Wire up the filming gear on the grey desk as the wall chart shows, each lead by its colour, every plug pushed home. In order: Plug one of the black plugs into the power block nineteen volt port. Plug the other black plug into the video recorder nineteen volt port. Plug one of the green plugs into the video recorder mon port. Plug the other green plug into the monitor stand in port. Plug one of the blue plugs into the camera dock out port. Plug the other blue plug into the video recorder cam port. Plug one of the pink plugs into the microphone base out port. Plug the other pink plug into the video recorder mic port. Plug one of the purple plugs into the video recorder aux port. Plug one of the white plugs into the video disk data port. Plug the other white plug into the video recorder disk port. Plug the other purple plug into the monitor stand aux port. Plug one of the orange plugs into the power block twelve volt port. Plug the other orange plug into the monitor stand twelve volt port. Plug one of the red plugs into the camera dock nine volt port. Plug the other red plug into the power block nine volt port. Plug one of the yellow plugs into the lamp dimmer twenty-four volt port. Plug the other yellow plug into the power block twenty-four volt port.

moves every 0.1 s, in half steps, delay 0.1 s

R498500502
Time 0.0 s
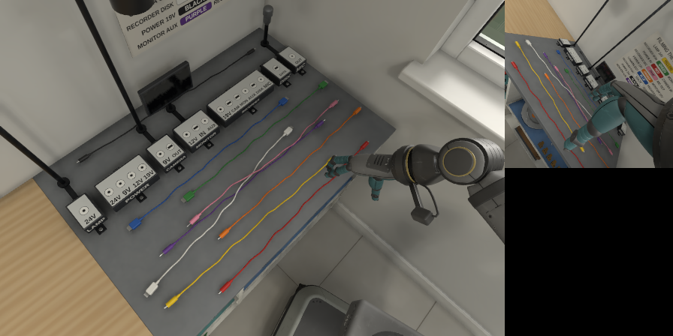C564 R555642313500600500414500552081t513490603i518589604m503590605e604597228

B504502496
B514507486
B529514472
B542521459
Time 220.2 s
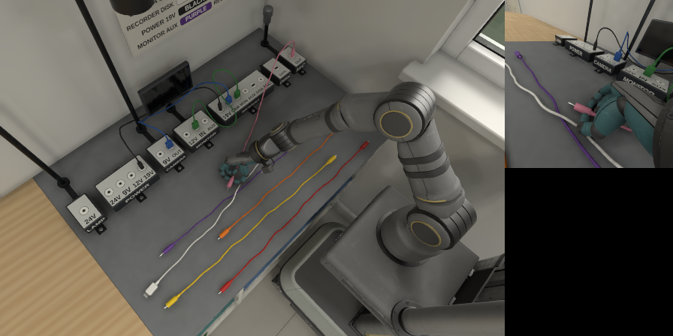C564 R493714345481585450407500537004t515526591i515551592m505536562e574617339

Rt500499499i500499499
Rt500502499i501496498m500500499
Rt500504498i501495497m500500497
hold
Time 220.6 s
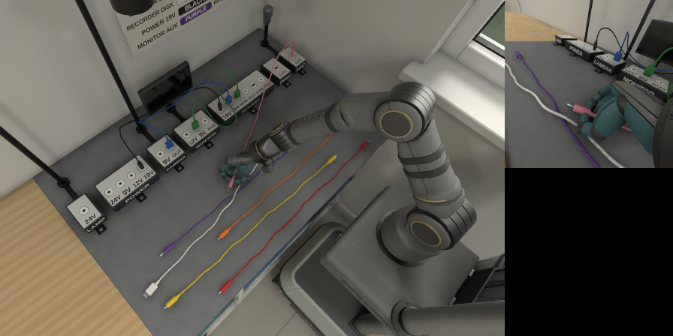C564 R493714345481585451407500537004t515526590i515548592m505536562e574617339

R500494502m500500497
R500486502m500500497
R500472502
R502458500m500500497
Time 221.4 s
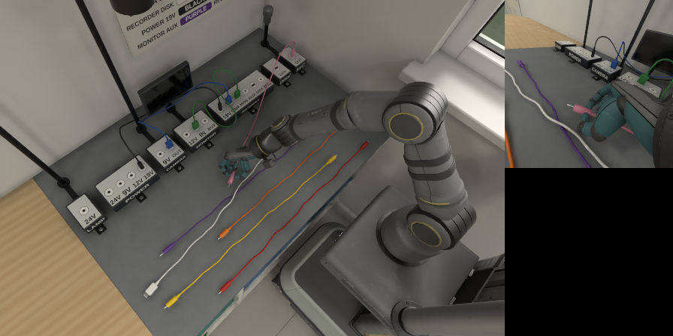C564 R493705345480585451407500537002t514527590i516547591m505536555e576612334

R502436500
R500458500
R502478502
hold
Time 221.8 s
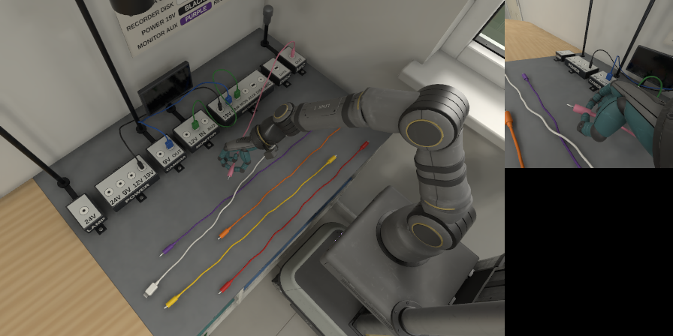C564 R493694345480585451407500537003t514527590i516547591m505537555e579607328

hold
R500498500
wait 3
R503484510t501506498i501494497
R508466523504498502500t501513494i502488493
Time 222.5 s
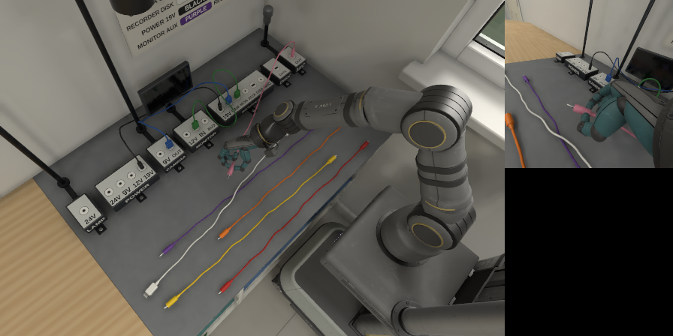C564 R493693345481585450407500537003t514527590i516547591m505537555e580606328

R515446541510494505500t503521488i504482487
R521434560517490509500t503523486i504480484m500500499
R528434578525484514500t504523485i505479483
R533442593533480519500t503521486i505480484m500500498
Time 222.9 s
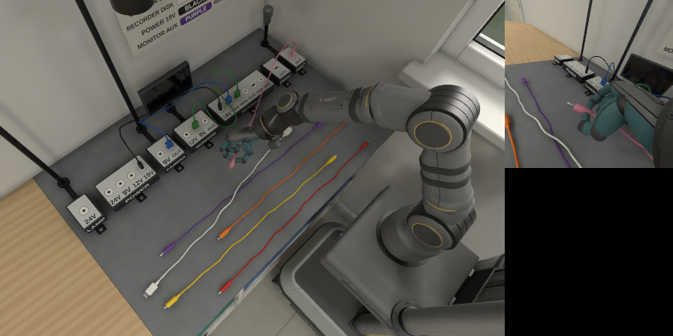C564 R495687349480586453406497535001t514528590i516547592m505537555e582605327

R535456595539476519500t503517490i504483488m500501498e526498520
R533470591542476521500t502513493i503486491
R530482581543476519500t501511495i502488493
R528490574545478520500
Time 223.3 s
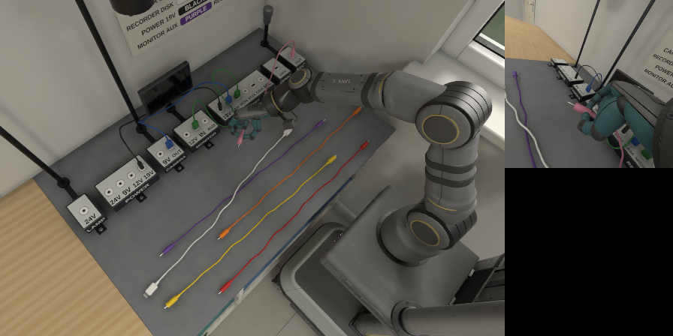C564 R500679363476591467404483522002t515528590i515547592m505538552e586604329

R527496566545478518500i502488493
R525498562547480518500
R524500558547480518500
R522500554547480516500
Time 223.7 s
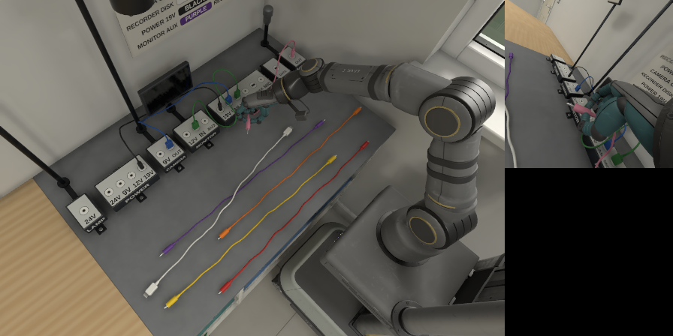C564 R504678374470594486405470505002t514528591i516547592m505538552e588605331

R522500552549480514500
R520498552549482514500
R520500552549482512500
R520500552549482512500
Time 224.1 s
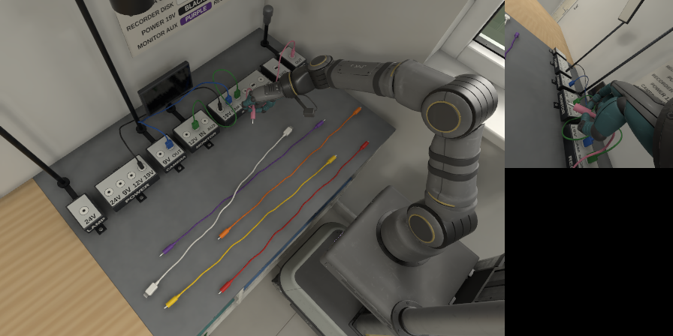C564 R507678383463593506408464487002t514528591i516547592m505538552e590605333

R520500552549482510500
R522500552549482510500
R522500554550482508500
R524502556550480508500
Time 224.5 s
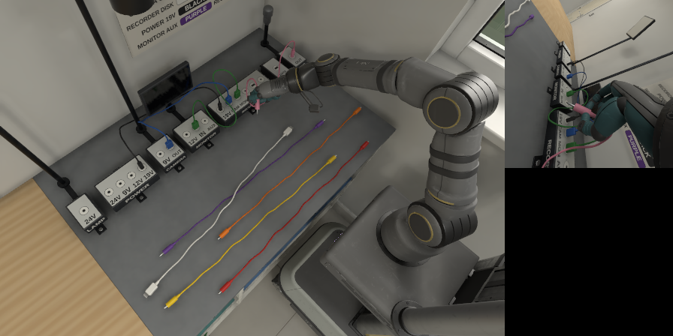C564 R510678391457586525412465469002t514528591i516547592m505538552e592606336

R523502560550480506500
R525502564550480506500
R527502570552482504500
R530502581552482504500
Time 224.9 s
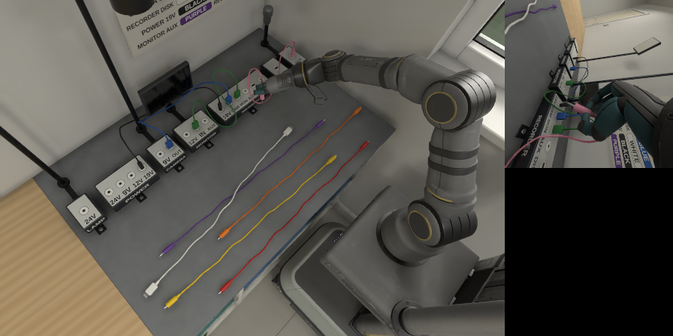C564 R513678400450576542417472452002t514528591i516547592m505538552e593608339

R533504595550482502500
R534510609548480502500
R529524619540484501500t502513493i502487492
R522542622532488501500t503515491i503485490
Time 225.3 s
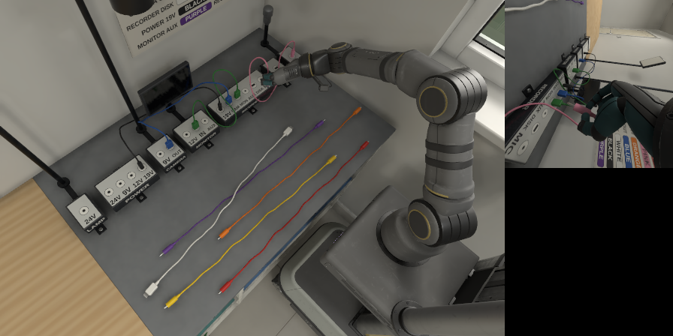C564 R517678414445563555423485438002t514528591i516547592m505538552e594613345

R508558603t503518490i503483488
R494566578t503520488i504482486
R486562549504498500500t503522486i504480484
R484548529502500500500t504523484i505479482
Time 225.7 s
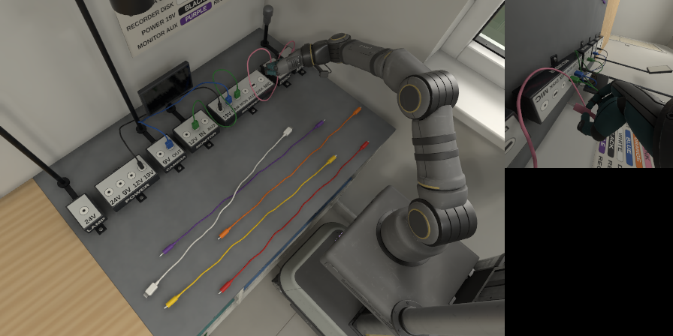C564 R520685430441555559426494433002t514528591i516546592m505538552e592626356

R489530515
Rt503520488i504481486
R498506502t502516491i503485489m500500499
Rt502511494i503488492
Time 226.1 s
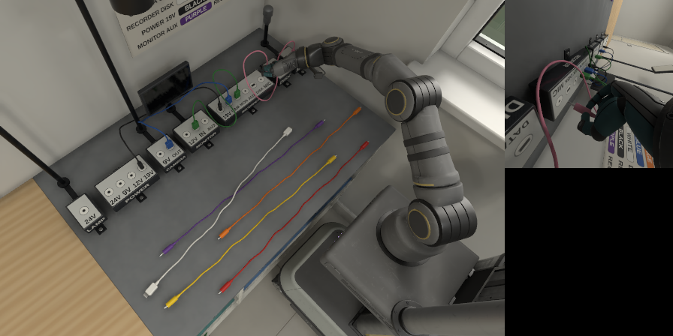C564 R518691434441555560427495432002t515528591i516547592m505538552e590633359

hold
Rm500500501
hold
hold
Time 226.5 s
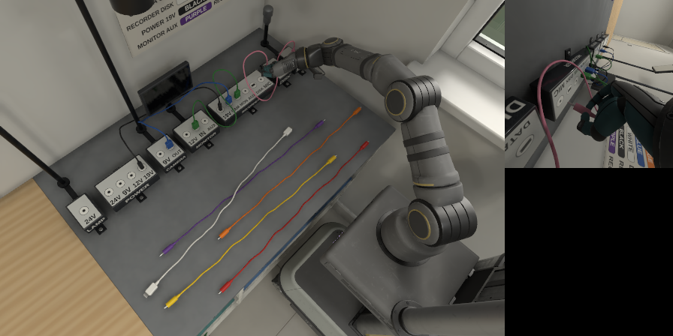C564 R518692434441555560426495433002t515528590i515546592m505538552e590633359

hold
R486512501512494501500t501513493i503487491
R472524504522490500500t501514493e495528510
R470530504522490500500
R476526504i503486490
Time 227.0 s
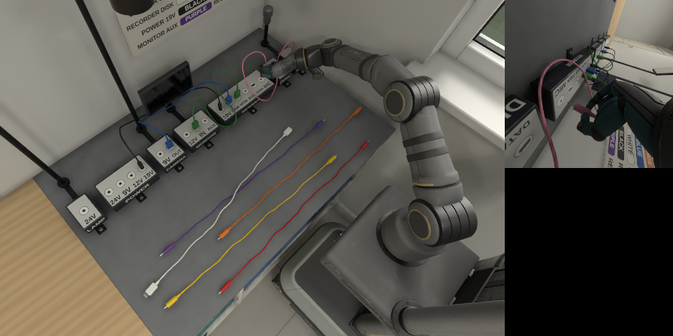C564 R516693434440552561428497431002t515528590i515546592m505538552e590634360

R490518501
R496510500t502515492
R506508498
R512504499
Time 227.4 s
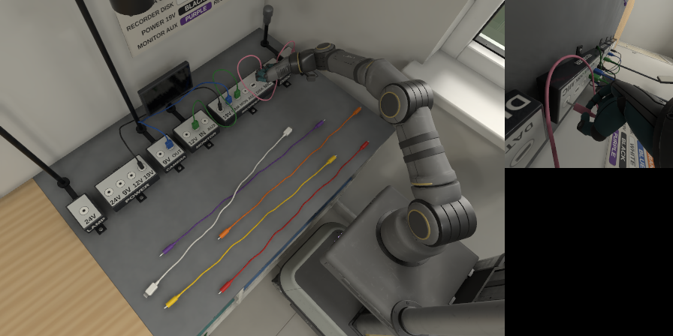C564 R513696435439548562430502429002t515528590i516546592m505538552e589637361

R510504499
R502506500i503485489
R498510502t502518490i504483488
R496512504t502520488i504481485
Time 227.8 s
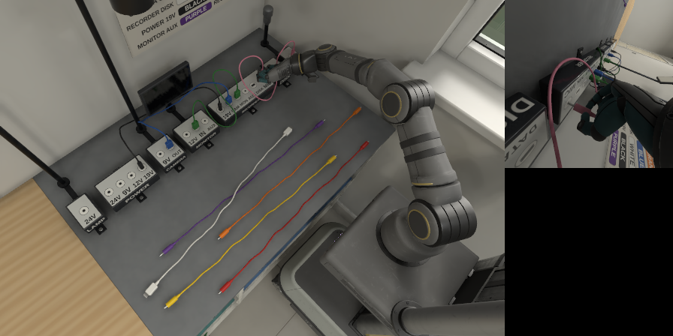C564 R514697434438548562430502429002t515528590i516547592m505538552e590637361

R498512504t503522486i505480483
Rt504523485i505479482
hold
hold
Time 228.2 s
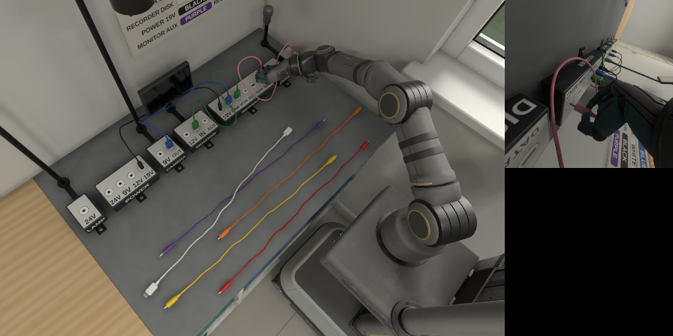C564 R514698435438548562430502429002t514528590i515547592m505538552e589638361

R502514502
R504524504
R504530504502500498500
R506530504
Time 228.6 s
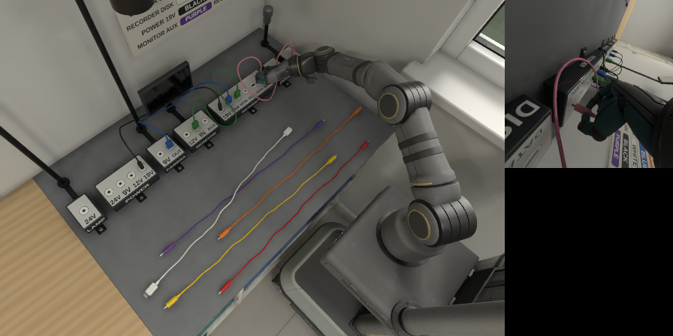C564 R514699435438548562430502429002t514529590i515547592m505538552e589639361

R506528504
hold
R504522506
hold
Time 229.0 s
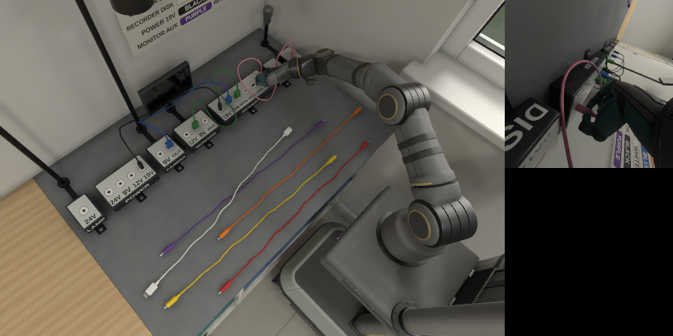C564 R514701435438548563430502429001t513529590i515547592m505538552e589640362

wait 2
R502506502t504517490i504482488
R500500502t501506497i501493496
R500494502t500499500i500501500
R500490502500500498500
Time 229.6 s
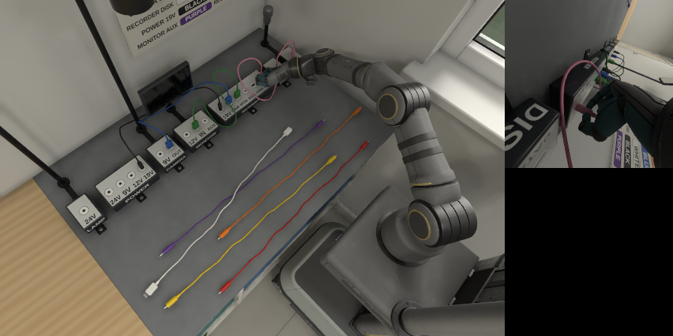C564 R514700435439548563430503429002t513529590i515548592m505538552e589640362

R500482502t500498500i500502500
R500476500t500498500i500502500
R500478500t500497500i500502500
hold
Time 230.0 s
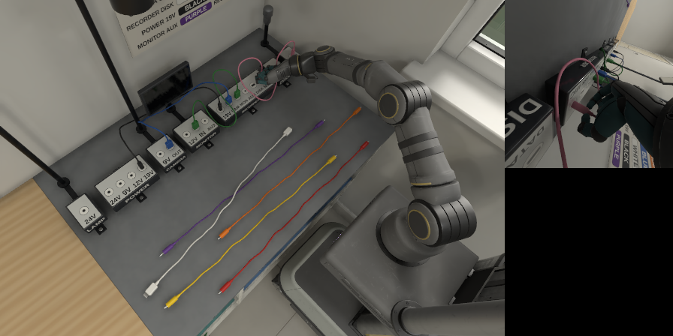C564 R514698435439548563430503429006t513526590i515550592m505538552e589639361

Rt500501500i499502500m500499503
Rt501502500m500498506
R500498500i500501499m500498506
Rm500499506
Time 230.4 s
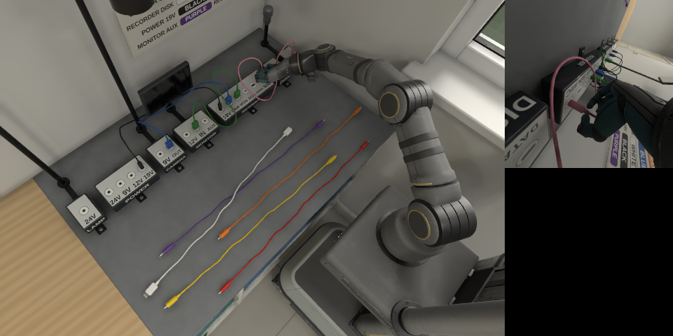C564 R514697435439548563430503429006t514526590i515552592m505537556e589638361

Rm500500504
Rm500501503
Rm500500502
Rm500500501
Rm500500501
hold
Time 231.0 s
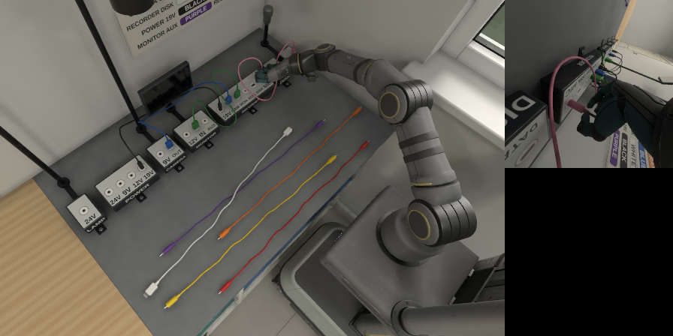C564 R514697435439548563430503429005t514527590i515552592m505536562e589637361

hold
R511488489t500495500i499504500
R522474478
R535450465
R544428455498504498500
R548408452494516496500
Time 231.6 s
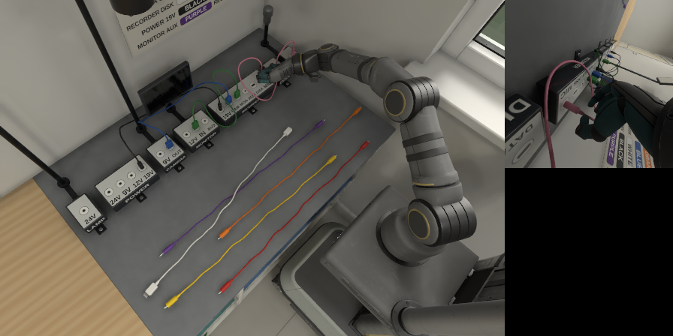C564 R516694432439548563430503429011t514523590i514556592m505536562e591633359

R550396448491532491500
R550408448487542489500
R552428448485550489500
R552458450485552491500
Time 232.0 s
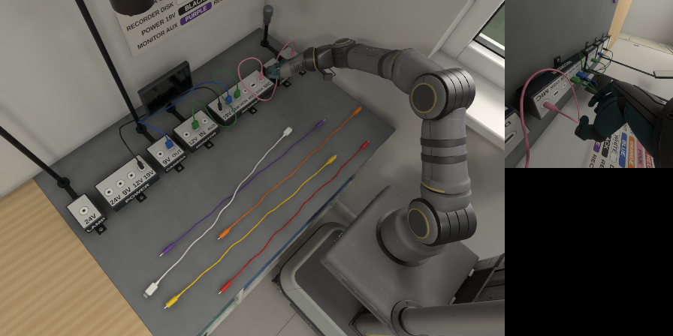C564 R524680425448552568422503438012t514522590i514556592m505536562e595615348

R552478454485552493500
R547494458482552497500
R543502461482552499500
R539506465480552500500
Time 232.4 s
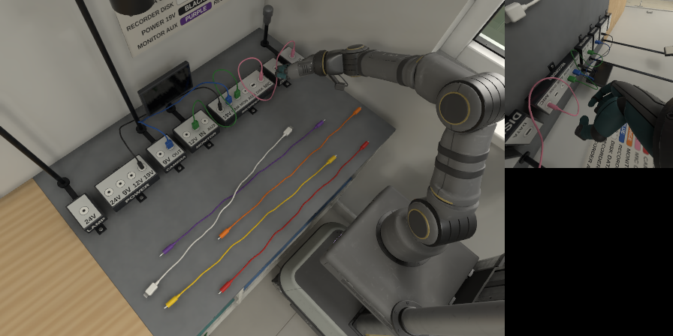C564 R532675418470559575408502461012t514522590i514556592m505536562e597604334

R537510469480552500500
R536510473480552502500
R534512473480552504500
R534512475477552506500
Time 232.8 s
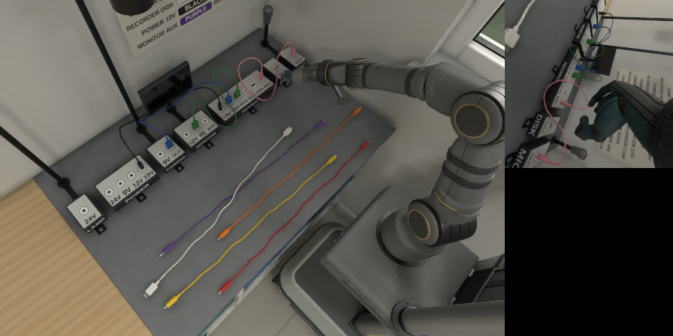C564 R538676413489567574401499487012t514522590i514556592m505536562e599600326

R532514474477550506500
R532514476475550508500
R532514476475548508500
R534514477473548510500
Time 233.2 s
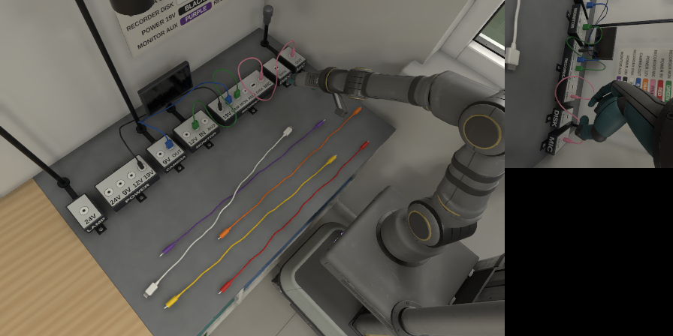C564 R544678409505575566401495514012t514522590i514556592m505536562e599598321

R536514475473546512500
R538516475471546512500
R540518475471546512500
R542522473471546512500
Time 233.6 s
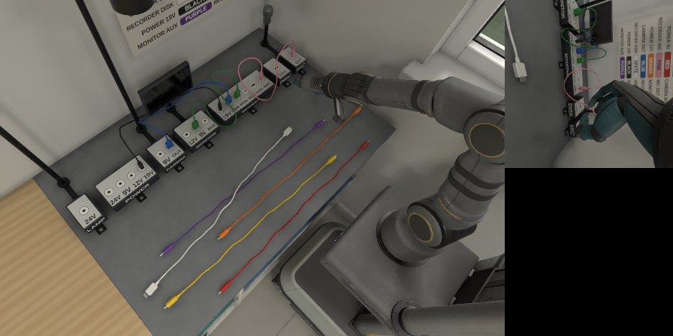C564 R549681405515584553408493538012t514522590i514556592m505536562e599597317

R544526471469546514500
R549536468469544514500
R553546466467542513500
R547558470469536512500
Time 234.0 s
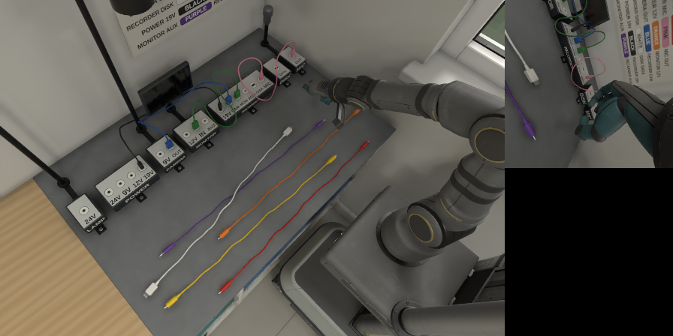C564 R556685400520592535420494560012t514522590i514556592m505536562e600596315

R538566477473530510500
R521566488481520507500
R510556495
R504538498
